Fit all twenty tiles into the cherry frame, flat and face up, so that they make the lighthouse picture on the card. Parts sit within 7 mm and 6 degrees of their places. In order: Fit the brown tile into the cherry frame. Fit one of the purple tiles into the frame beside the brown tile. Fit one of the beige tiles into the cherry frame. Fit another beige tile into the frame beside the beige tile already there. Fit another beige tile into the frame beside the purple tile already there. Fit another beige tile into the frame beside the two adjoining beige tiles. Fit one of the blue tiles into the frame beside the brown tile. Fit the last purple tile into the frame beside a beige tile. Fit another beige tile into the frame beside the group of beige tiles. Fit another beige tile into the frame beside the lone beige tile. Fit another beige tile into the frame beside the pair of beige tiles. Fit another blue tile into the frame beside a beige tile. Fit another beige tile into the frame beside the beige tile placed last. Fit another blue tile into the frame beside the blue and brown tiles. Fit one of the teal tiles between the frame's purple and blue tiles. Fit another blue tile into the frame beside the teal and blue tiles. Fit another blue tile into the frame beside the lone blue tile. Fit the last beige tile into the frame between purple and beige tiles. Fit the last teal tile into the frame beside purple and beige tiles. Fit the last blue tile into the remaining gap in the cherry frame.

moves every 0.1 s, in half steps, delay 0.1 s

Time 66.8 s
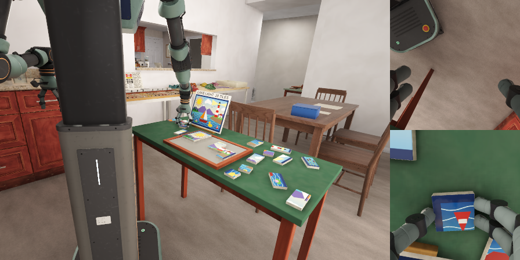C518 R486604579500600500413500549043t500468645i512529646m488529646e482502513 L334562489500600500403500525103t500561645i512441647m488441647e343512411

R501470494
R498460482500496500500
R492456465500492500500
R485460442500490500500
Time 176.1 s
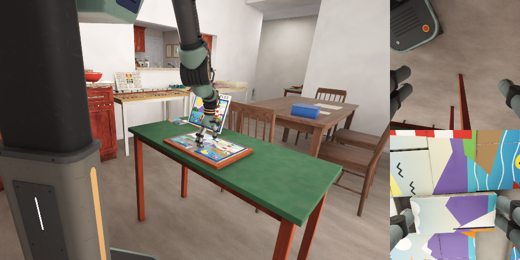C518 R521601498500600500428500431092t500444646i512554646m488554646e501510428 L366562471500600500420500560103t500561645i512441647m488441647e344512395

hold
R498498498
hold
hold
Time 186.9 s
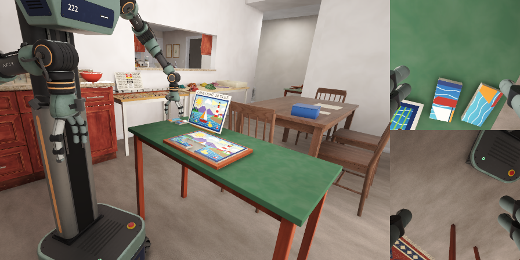C518 R417562381500600500488500599103t500439646i512560646m488560646e341512400 L467588592500600500407500538106t500562645i512439647m488439647e418467594

L499524583500394500500
L500522581500396500500
L498518576502400498500
L496516558502420498500
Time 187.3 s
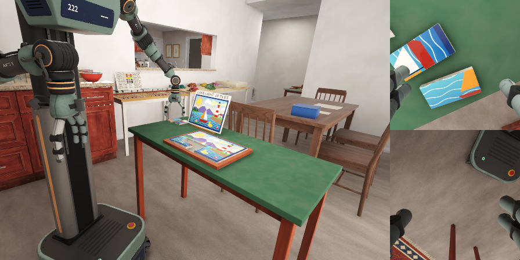C518 R417562381500600500488500599103t500439646i512560646m488560646e341512400 L467593610500600499408500460106t500562645i512439647m488439647e418476590

L498512534502452500500
L498506516502476500500
hold
hold
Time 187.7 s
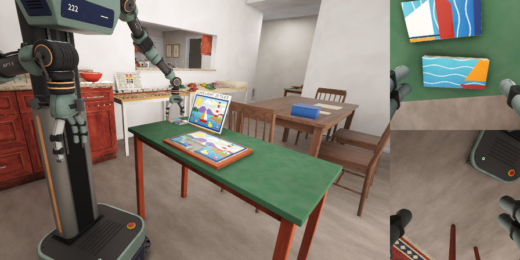C518 R417562381500600500488500599103t500439646i512560646m488560646e341512400 L467595615500600500420500440106t500562645i512439647m488439647e419480588

hold
hold
L500496498
L502496496
hold
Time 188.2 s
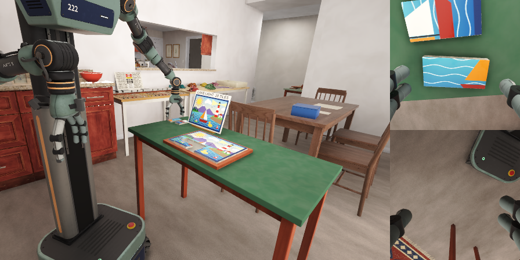C518 R417562381500600500488500599103t500439646i512560646m488560646e341512400 L467595615500600500420500440106t500562645i512439647m488439647e419479588

hold
hold
L494510501t500497500i500501500m500501500
L492522503498502500500t500493501i500504501m500504501
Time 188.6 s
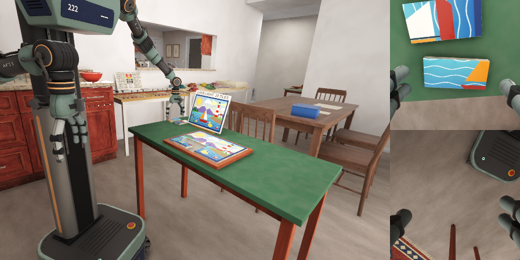C518 R417562381500600500488500599103t500439646i512560646m488560646e341512400 L467595615500600500420500440106t500562645i512439647m488439647e419480587

L494530503t500498500i500501500m500501500
L498530500t500496501i500503501m500503501
L500526500502500498500t500494501i500505501m500505501
L500520500t500503500i500499500m500498500
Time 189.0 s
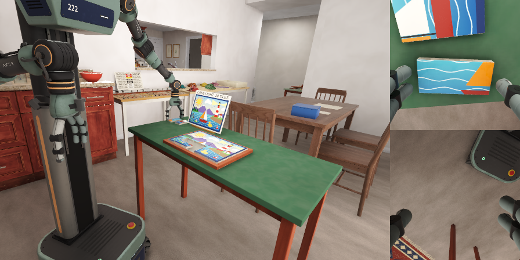C518 R417562381500600500488500599103t500439646i512560646m488560646e341512400 L466602615500600499419500441099t500558646i512442647m488442648e421488582

L498510498t500504499i500498499m500498499
L498502498t500505499
hold
hold
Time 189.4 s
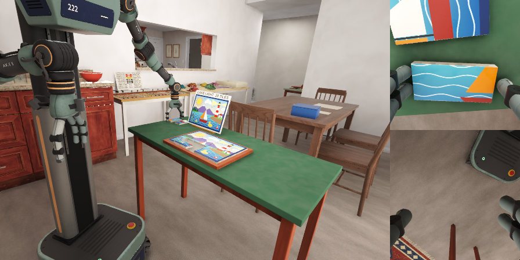C518 R417562381500600500488500599103t500439646i512560646m488560646e341512400 L466604615501600500419501441102t500560646i512441647m488441647e422489580

Lt500494500i500504500m500503500
Lt500493500i500505500m500504500
Li500505500m500504500
Li500500501m500504500
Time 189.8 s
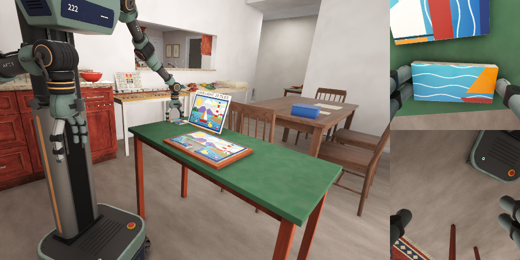C518 R417562381500600500488500599103t500439646i512560646m488560646e341512400 L466604616501600500419501441095t500556645i512444646m488443647e422489580

Lt500503500i500499500m500505500
Lt500501500i500503500m500501500
Lt500496501i500506500m500503501
Lt500491501i500508501m500506501
L498496500
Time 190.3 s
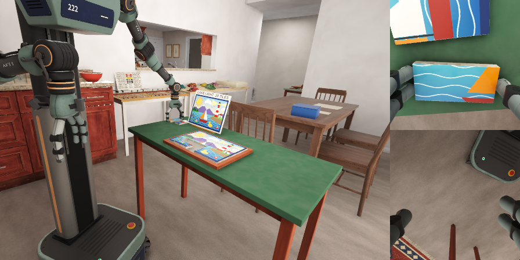C518 R417562381500600500488500599103t500439646i512560646m488560646e341512400 L466604616501600500419501441094t500556646i512445647m488445647e422489580

L498484500t500491500i500508500m500508500
L501468496500502500500i500508500
L505456478500510500500
L508452453500518500500
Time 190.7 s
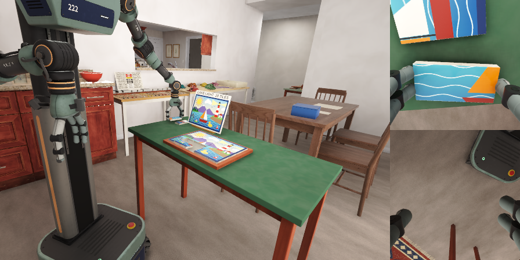C518 R417562381500600500488500599103t500439646i512560646m488560646e341512400 L467599614501600500418501443093t500556645i512446647m488446647e419483586

L517456415500514502500
L525462384
L529476373500490500500
L530492375498476500500
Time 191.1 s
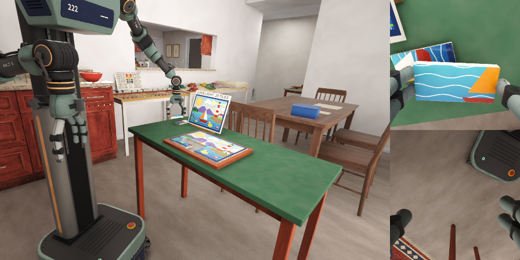C518 R417562381500600500488500599103t500439646i512560646m488560646e341512400 L472592592500600501416500446093t500556645i512446647m488446647e417476590

L534498375498462500500
L535498373498452500500
L534496377500446500500
L534496377500440500500
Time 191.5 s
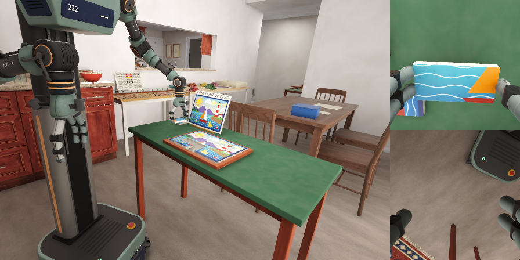C518 R417562381500600500488500599103t500439646i512560646m488560646e341512400 L478592568500600500434500425093t500556645i512446647m488446647e415485584

L536498378500434500500
L538498376500428500500
L541498374500424500500
L540498378500422500500
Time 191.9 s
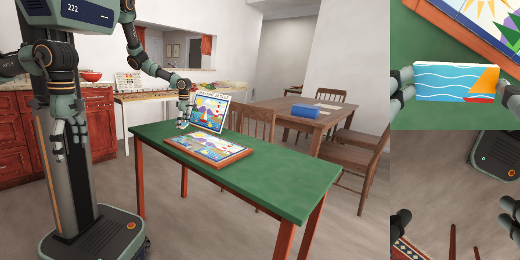C518 R417562381500600500488500599103t500439646i512560646m488560646e341512400 L488592538500600500487500401093t500556645i512446647m488446647e417507561

L540498378500420500500
L542498376500420500500
L544506381498422502500
L543514389495426505500
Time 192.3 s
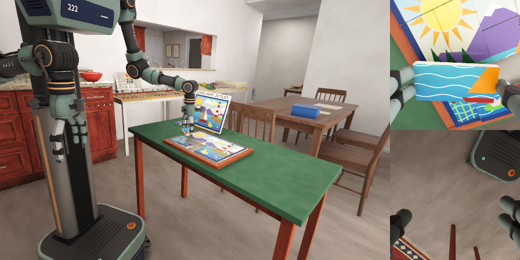C518 R417562381500600500488500599103t500439646i512560646m488560646e341512400 L497593512499600499545500411093t500556645i512446647m488446647e424515536

L533518414493442509500
L521516446493464509500
L507508479496484503500
hold
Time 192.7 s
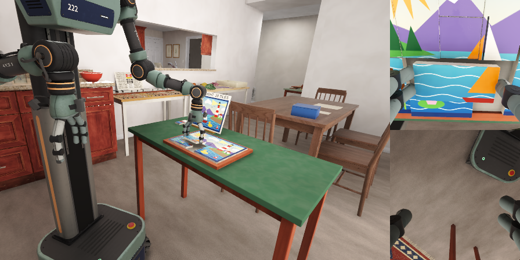C518 R418562381500600500488500599103t500439646i512560646m488560646e341512400 L503596498494600494569500428093t500556645i512446647m488446647e433515524

hold
L498498502500500500500
L500498500
hold
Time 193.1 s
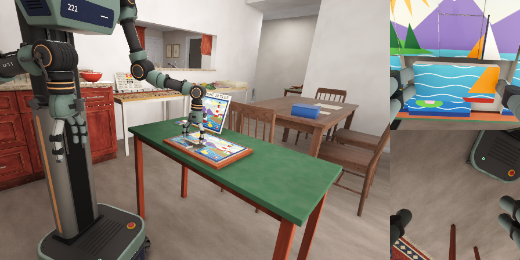C518 R417562381500600500488500599103t500439646i512560646m488560646e341512400 L502596498494600494570500428093t500556645i512446647m488446647e433515524

L498498500500500498500
L496504501505500493500
L492512501512500487500
L494516501
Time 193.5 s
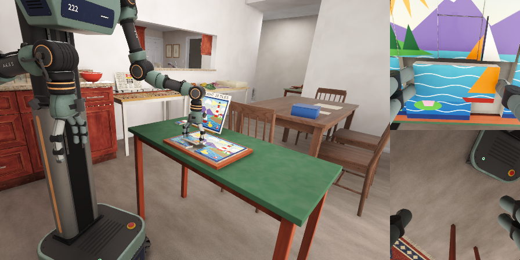C518 R417562381500600500488500599103t500439646i512560646m488560646e341512400 L502598498499600499570500428093t500556645i512446647m488446647e430516523

L498516500
L500514502
L500508502
hold
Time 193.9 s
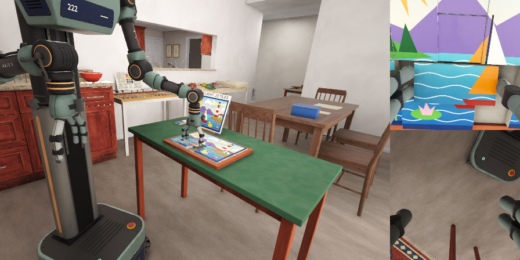C518 R417562381500600500488500599103t500439646i512560646m488560646e341512400 L502600498500600499570500428093t500556645i512446647m488446646e431516522

L498502502
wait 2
L498492502
L498482502
L498480502
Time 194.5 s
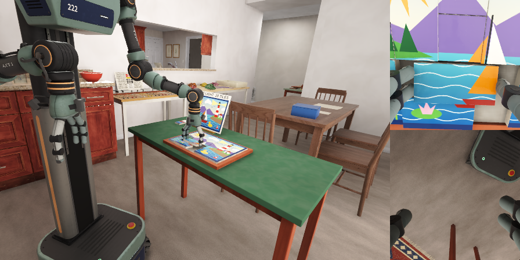C518 R418562381500600500488500599103t500439646i512560646m488560646e341512400 L502599498500600499570500428093t500556645i512446647m488446647e430516522

L496484501502498498500
hold
hold
hold
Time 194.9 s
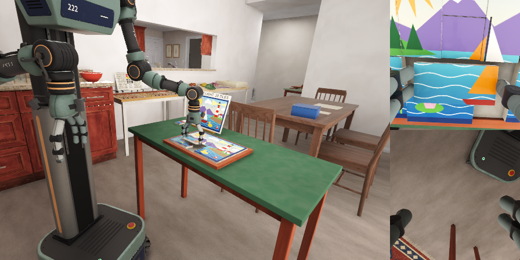C518 R417562381500600500488500599103t500439646i512560646m488560646e341512400 L501597499501600501570500429093t500556645i512446647m488446647e429516523

hold
L496502498514502484500
L495506495526502471500
L493508493517500478500
L497508496
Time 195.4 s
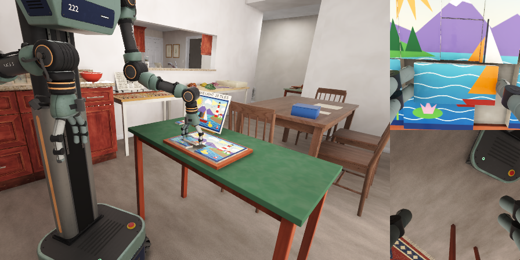C518 R418562381500600500488500599103t500439646i512560646m488560646e341512400 L501598498513599511570499428093t500556645i512446647m488446647e422517518

L500508502502500498500
L502506502
hold
L498500502
